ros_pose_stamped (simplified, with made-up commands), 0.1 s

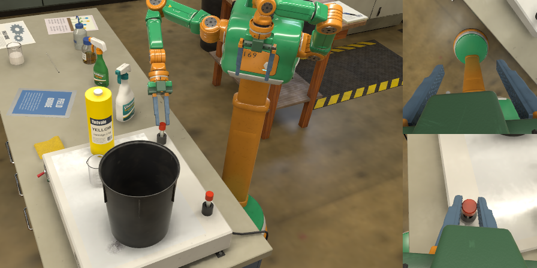R 324 -278 962, 66 29 -69, 41 -91 1, 22. L 279 -10 1186, 0 0 -100, 0 -100 0, 80. Camera 1461 18 1904, -76 -11 -64, -21 97 9
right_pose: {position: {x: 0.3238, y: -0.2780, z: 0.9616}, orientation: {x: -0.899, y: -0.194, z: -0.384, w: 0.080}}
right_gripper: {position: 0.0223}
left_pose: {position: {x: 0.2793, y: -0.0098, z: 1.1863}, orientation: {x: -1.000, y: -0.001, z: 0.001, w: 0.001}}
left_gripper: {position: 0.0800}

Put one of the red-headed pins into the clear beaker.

right_pose: {position: {x: 0.3234, y: -0.2783, z: 0.9614}, orientation: {x: -0.900, y: -0.194, z: -0.383, w: 0.079}}
right_gripper: {position: 0.0000}
left_pose: {position: {x: 0.2791, y: -0.0097, z: 1.1863}, orientation: {x: -1.000, y: -0.001, z: 0.000, w: 0.000}}
